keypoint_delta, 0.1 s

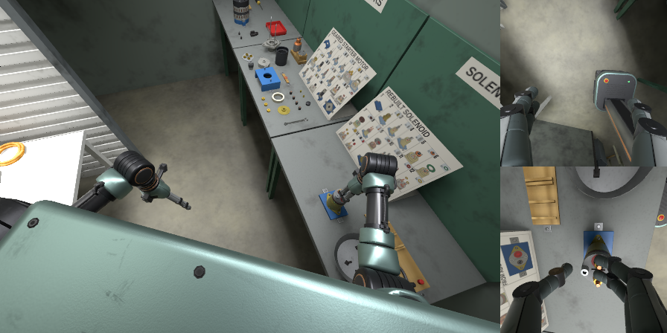R 384 722 298, 13 99 5, -94 14 -31, 30, tips 0 -25 146, 12 24 147, -12 22 145. L -287 681 255, 0 100 0, 97 0 -25, 126, tips 0 75 145, 12 -74 147, -12 -74 147. Base. Camera 1660, 0 86 50, 100 0 0

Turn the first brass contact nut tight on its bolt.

R501504497508499462494500507t500500500i500500500m500502501 L500500501 B500500500
